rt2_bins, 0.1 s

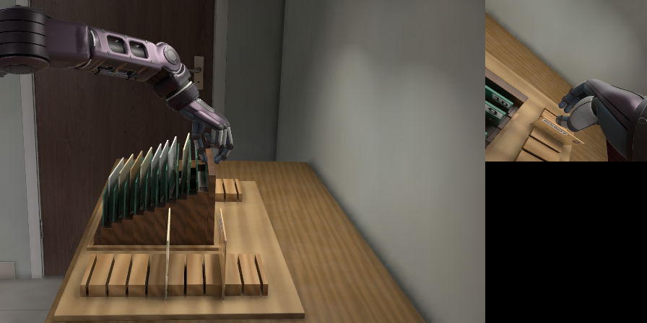R 622 -147 231, 1 0 -100, 100 -5 1, 12, tips 12 27 104, 20 52 105, 5 52 106, -8 34 55, -18 33 50. Base. Camera 574 -1237 521, 10 96 -26, 100 -9 4

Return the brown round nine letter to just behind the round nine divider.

0 132 114 118 127 129 130 217 128 128 128 128 128 128 128 128 128 128 128 128 128 128 128 128 128 128
